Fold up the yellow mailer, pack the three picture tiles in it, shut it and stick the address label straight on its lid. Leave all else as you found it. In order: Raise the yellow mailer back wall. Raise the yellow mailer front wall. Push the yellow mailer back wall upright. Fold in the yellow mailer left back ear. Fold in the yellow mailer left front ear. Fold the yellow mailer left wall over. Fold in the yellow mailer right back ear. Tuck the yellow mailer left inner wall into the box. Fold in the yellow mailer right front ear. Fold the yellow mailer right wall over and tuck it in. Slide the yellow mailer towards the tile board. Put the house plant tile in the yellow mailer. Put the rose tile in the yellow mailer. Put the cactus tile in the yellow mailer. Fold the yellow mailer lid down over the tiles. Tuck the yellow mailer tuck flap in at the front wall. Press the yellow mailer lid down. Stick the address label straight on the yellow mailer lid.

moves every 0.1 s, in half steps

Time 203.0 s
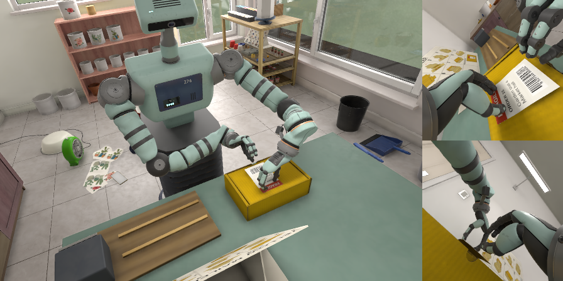C537 R523642412538534414514406469022t512522604i518557605m503557606e436653423 L533649388500600499584501555032t513483604i518438605m503439605e565630465

hold
Li500501500m500497502
R497498497 Lt501498500
hold
R498498499 Lm500496502
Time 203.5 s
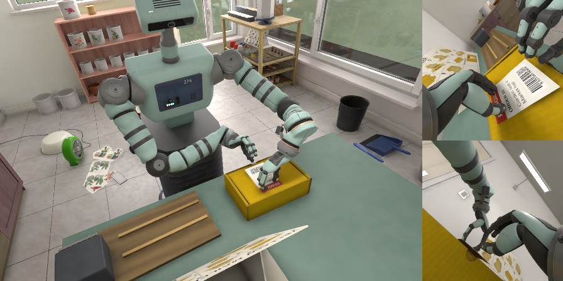C537 R523642412538534414514406469022t512522604i518557605m503557606e436653422 L533649388500600499584501555032t513482604i518438605m503439605e565630465

Lt500499500
hold
R496498505
R493498512e503500503
R486496520e499502504 Li500502500m500495502
